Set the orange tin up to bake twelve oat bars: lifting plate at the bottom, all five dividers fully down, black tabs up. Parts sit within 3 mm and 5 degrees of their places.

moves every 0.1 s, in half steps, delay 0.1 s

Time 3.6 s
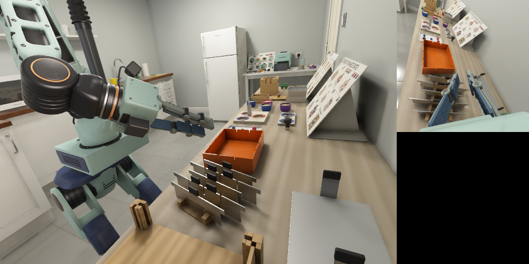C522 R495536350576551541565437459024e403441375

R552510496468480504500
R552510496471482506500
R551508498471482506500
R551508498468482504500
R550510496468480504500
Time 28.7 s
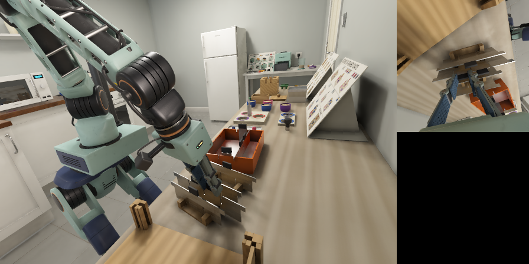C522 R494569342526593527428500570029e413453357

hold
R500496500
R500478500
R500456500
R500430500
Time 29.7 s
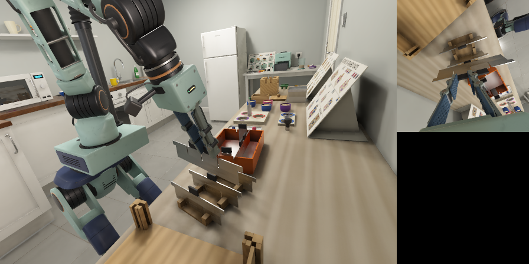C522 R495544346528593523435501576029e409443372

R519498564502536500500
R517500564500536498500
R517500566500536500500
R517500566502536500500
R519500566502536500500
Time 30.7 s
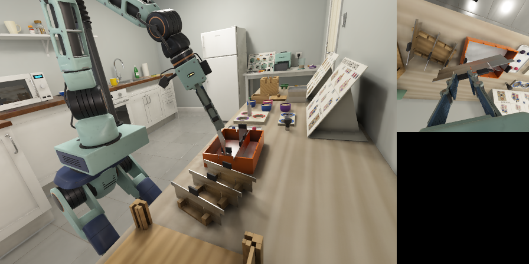C522 R505543382537593500500500600029e408433405

R517500564500536500500
R517500564502536500500
R517502564502536500500
R516506558502534498500
R513512544502526498500
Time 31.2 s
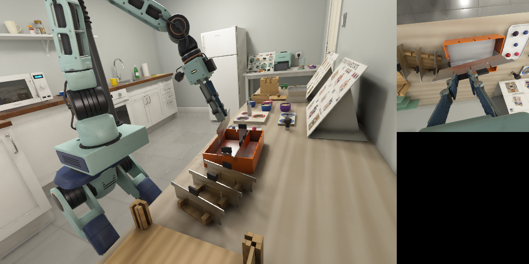C522 R510543400535593487533501594029e409433409

R508516531502518500500
R505512515502510500500
hold
hold
R498514500504500499500
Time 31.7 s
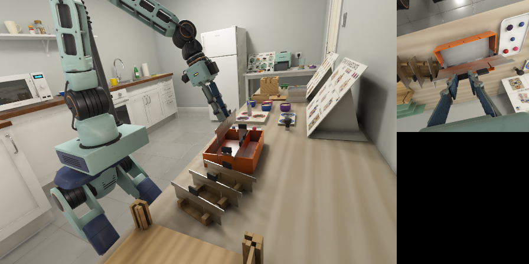C522 R512546405534593484543500590029e414434406

R498530498506500499500
R500540498505500497500
R500540500504500497500
R500536500
R500528500
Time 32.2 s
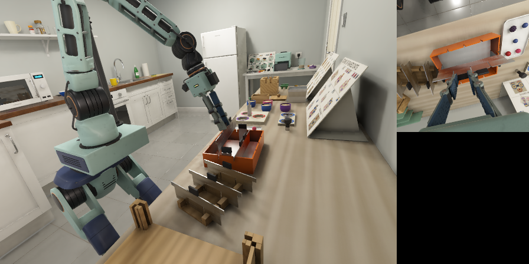C522 R511555405535593487543496590029e418435403

R500524500
R500520498
R499514496
R497508496
R498506498e506504491
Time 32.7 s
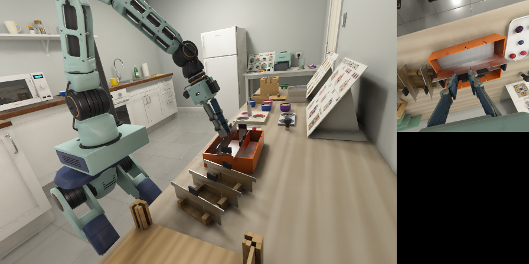C522 R511560405535593487543496590029e422437401

R500508500496500503500
R503516504495500503500
R503522504495500503500
R501524504496500501500
R500524502
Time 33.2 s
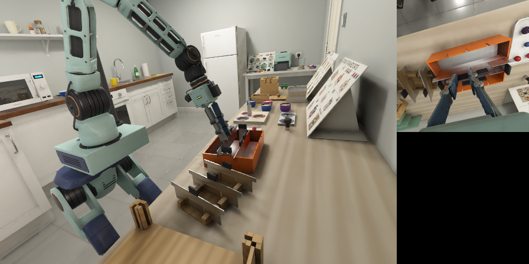C522 R511565405533593484543500590029e427438400

R500522500
R500518500
hold
R500502500
hold
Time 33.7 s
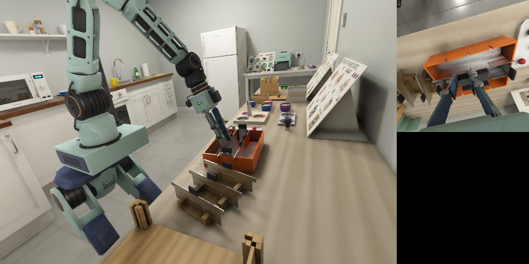C522 R511569405533593484543500590029e431439400

hold
R500502500500500500514
hold
hold
hold
R500488500
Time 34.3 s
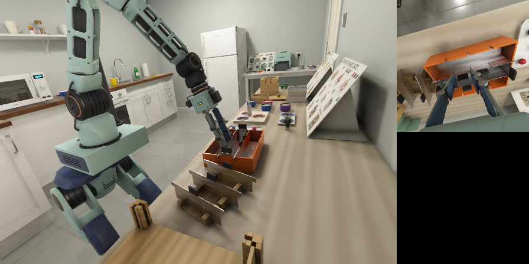C522 R511569405533593484543500590043e431440400

R500466500
R499442494500502500481
R498424482500504500500
R495432456500510500500
R491464424500518502500
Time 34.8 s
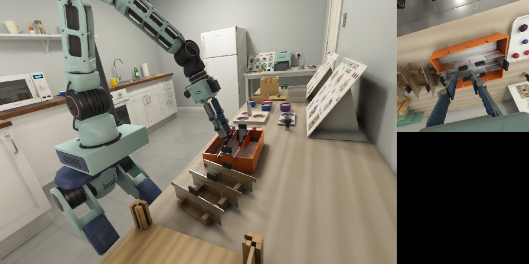C522 R511557403533593483545500589032e422436402

R491490402500524502500
R490498396500524500500
R488502400500524498500
R489506402500524498500
R490514418500520500500
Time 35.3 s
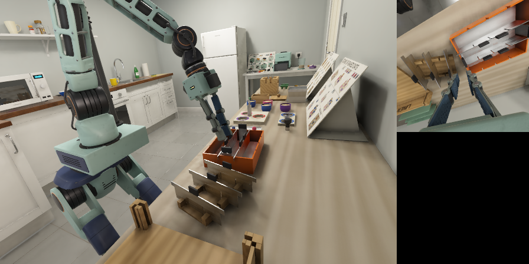C522 R508553379529593477562500579024e418435400

R494522448498512500500
R497522474498506500500
hold
hold
hold
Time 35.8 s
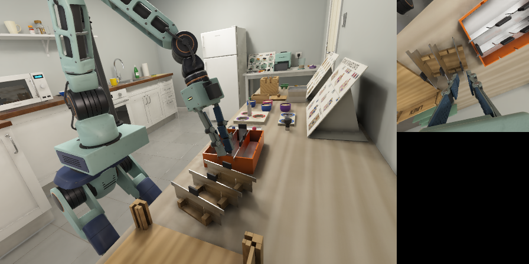C522 R507557366526593474570500572024e421437395

R500500500
R500504500
R500520500e509506486
R502536500
R500542498
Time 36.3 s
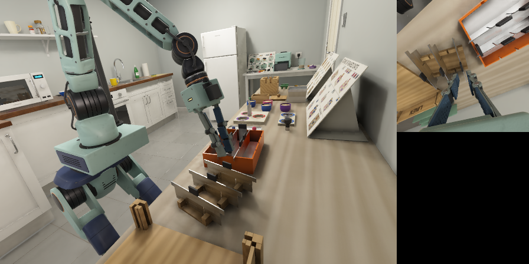C522 R507559366527593474570500572024e421438394

R500540500498500500500
R500536500
R500530500
R500518500
R500506500
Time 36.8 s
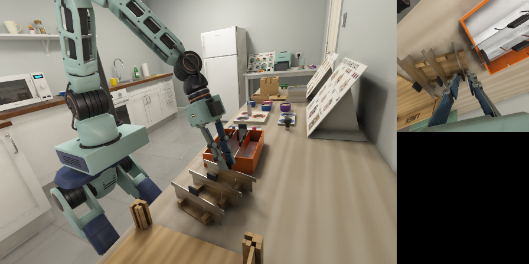C522 R507569366526593474570501572024e428441391

hold
hold
R500500500500500500476
hold
hold
hold
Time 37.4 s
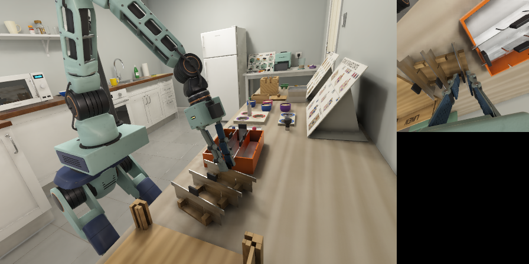C522 R507570366526593473570501572017e429441391

hold
hold
R500488500
R498470500
R500448500
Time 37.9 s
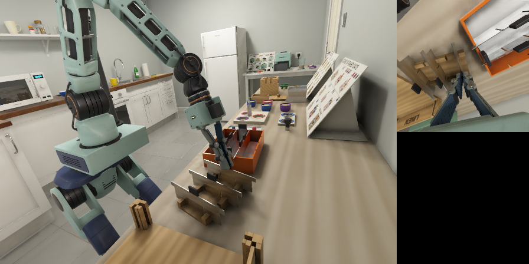C522 R507569366526593473570501572005e428441391

R500430500
R501416506
R505410515502498502500
R513428536500494502500
R523460567500488500500
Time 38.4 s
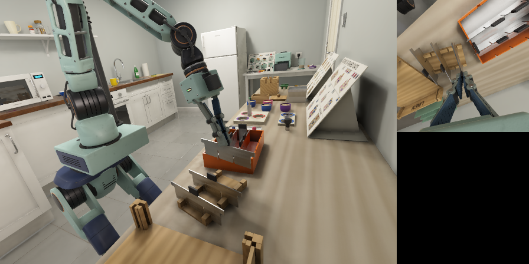C522 R508547368526593474569500572005e416435400

R532484588500484500500
R535496593500484500500
R533500595502484500500e520506496
R533500593502484498500
R533500593502484498500
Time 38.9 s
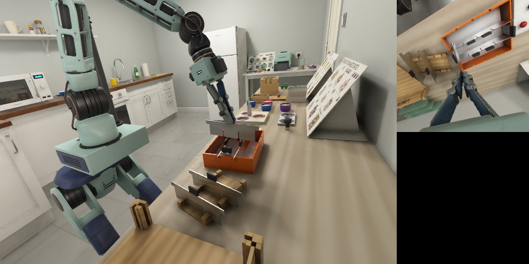C522 R516544392530593478558501581005e420436401

R533500595502484500500
R532504591500484500500
R529508584500486500500
R524516569502488500500
R515526544502492498500
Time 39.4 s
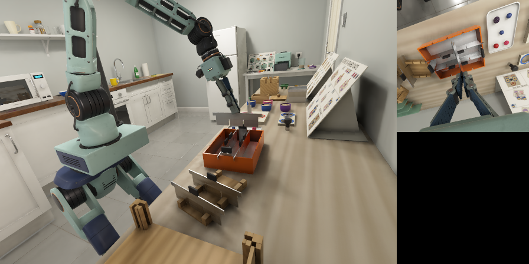C522 R524545415532593482547501588005e428439402

R508524521502496498500
R501512506
hold
hold
hold
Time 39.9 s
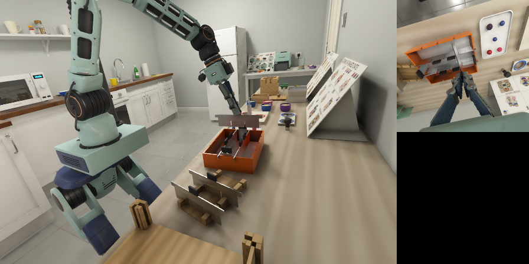C522 R526549421534593484544500590005e433440402

R502520500495500495500
R502540500492500489500
R500546502
R498540502
R500532500
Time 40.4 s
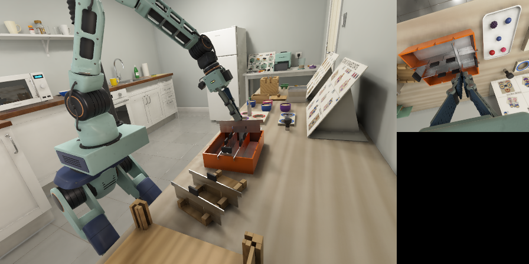C522 R527556421538590480544501590005e435441404

R500524500e513506493
R496514503e507504495
R494508501e502500500
R498506500500500502500e505502497
R504510499503500504500
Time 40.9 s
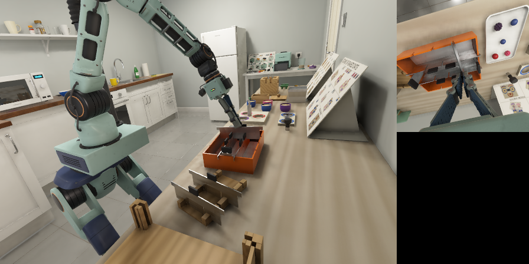C522 R526562421538590481544501590005e439443404

R505516497504500507500
R505522497504500507500
R504526497
R502526498
R500522500
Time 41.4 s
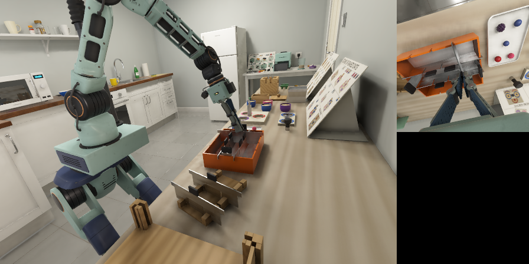C522 R527567421533593483544501590005e444446401

R500518500
R500510500
hold
hold
R500502500500500502518
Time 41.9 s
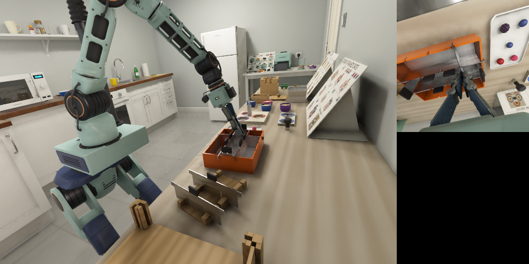C522 R527570421534593483543501590005e446447402

hold
hold
hold
hold
hold
R500488500
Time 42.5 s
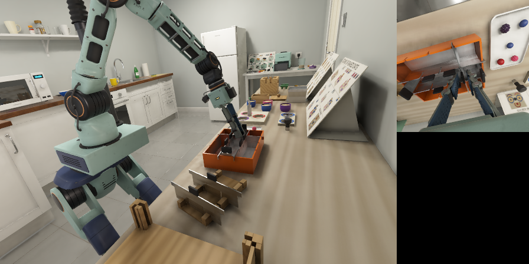C522 R527570421533593483543501590024e446447401

R500466500
R497438495
R493418487500502500500
R483428465500504500500
R469458435500508500500
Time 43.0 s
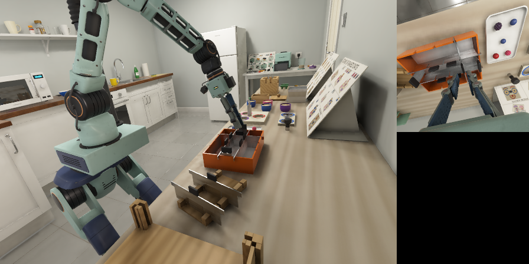C522 R527558419533593483544501590024e438443401

R458484412500512500500
R455494405500514500500e449482490
R454500403500514500500e453486491
R454502403500514502500
R455500405500514502500
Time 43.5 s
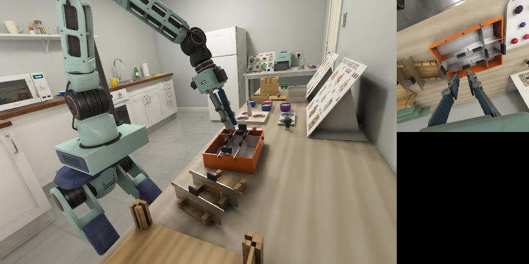C522 R514552394532593480554500584024e420436399

R455500405500514500500
R454500403498514500500
R454498403498514500500
R455502409500514500500
R457506409500512500500
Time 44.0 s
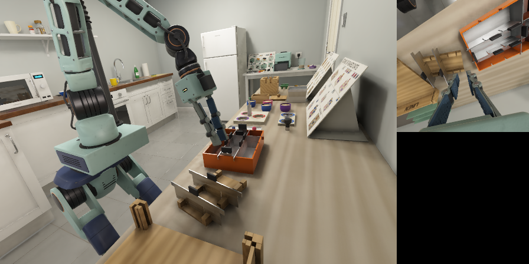C522 R502552368529593476565500576024e413434400

R465514425500510500500
R477524454498508502500
R489522478
R496510493
hold
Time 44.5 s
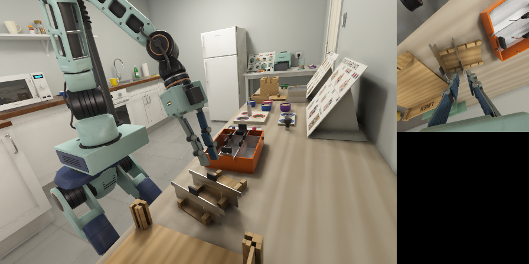C522 R495557354526593474570500572024e413435396

hold
R500500500
R500512500
R500530500
R502542500
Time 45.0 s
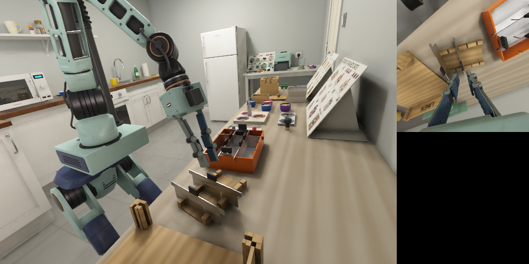C522 R495558354526593474570501572024e414435395

R502542500
R500540502
R500536500
R500524500
R500510500
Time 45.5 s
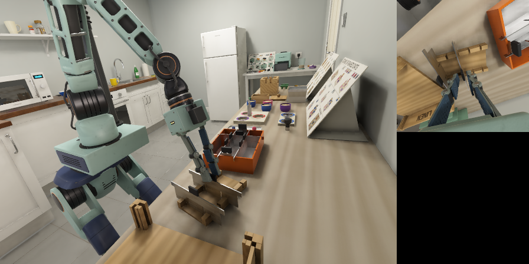C522 R495569354526593474570501572024e421438390

hold
hold
R500500500500500500476
hold
hold
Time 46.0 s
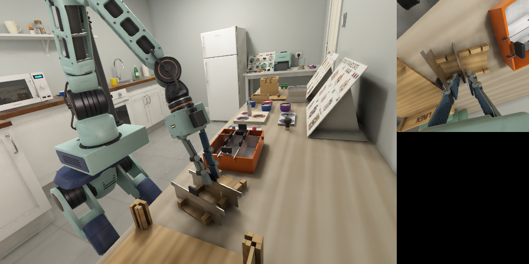C522 R495570354526593474570500572020e422439390

hold
hold
hold
R500488500
R500470500
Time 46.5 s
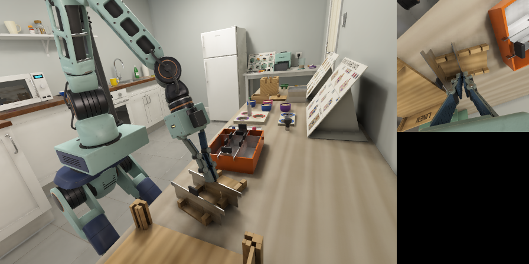C522 R495570354526593474570500572005e422439390

R500448500
R500430500
R501418506
R505412513502498500500
R515426534502492500500
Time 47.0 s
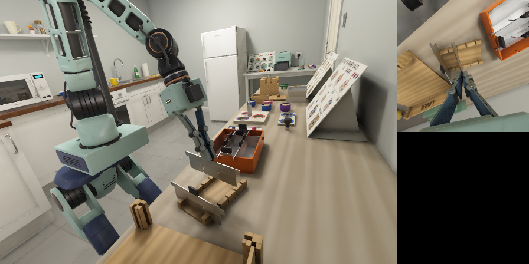C522 R495552355527593474570500572005e412435397

R531458561500486500500
R539484582500482500500
R542496589500480500500
R542498589500480500500
R542500588502480500500e514504489
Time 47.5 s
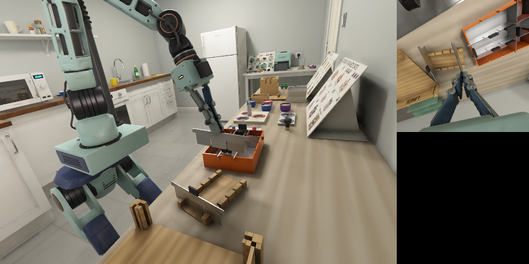C522 R504544374530593478558501581005e409433405

R540504586502480500500e519506484
R538508580502482498500e525506483
R532516567502486498500
R518526541500490500500
R510524518
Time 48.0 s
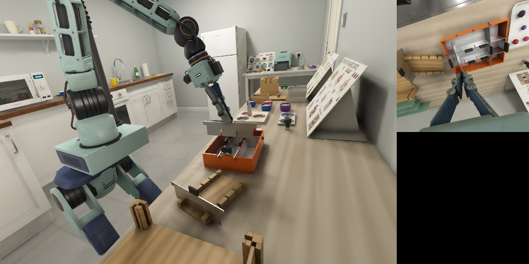C522 R514547395533593483544500590005e417435401

R504512507
hold
hold
hold
R500522500497500495500
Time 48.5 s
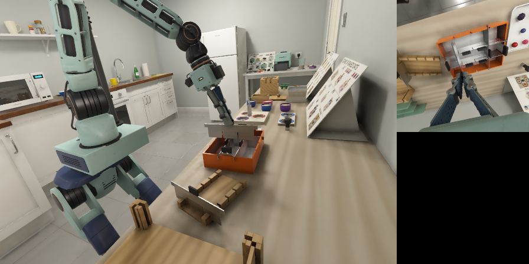C522 R515549396533593484544500590005e418436400

R498542500494500489500
R498546502496498491500
R498538502
R500530500
R498524500
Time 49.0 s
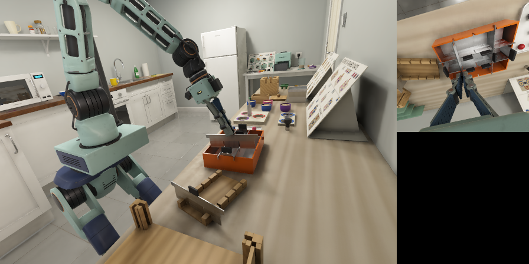C522 R514559396539590482543500590005e423437400

R496514501
R496508503
R498508500500500502500
R502510498503502505500
R505516497504502507500
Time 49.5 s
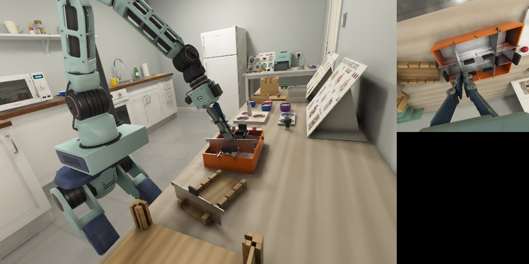C522 R514562397538591482543500590005e425437399

R507522496504500507500
R504526499
R502526500
R500522500
R500516500
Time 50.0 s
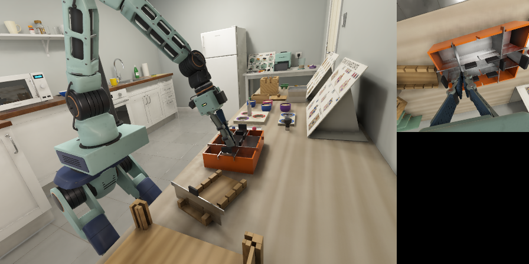C522 R515569396534593484543500590005e431441395

R500508500
R500502500
hold
hold
R500502500500500500518
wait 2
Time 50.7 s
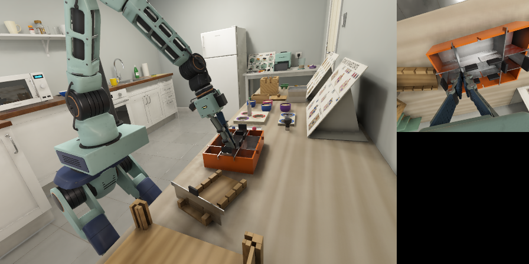C522 R515570396534593484543500590016e433441395

hold
hold
hold
R500486500
R500464500
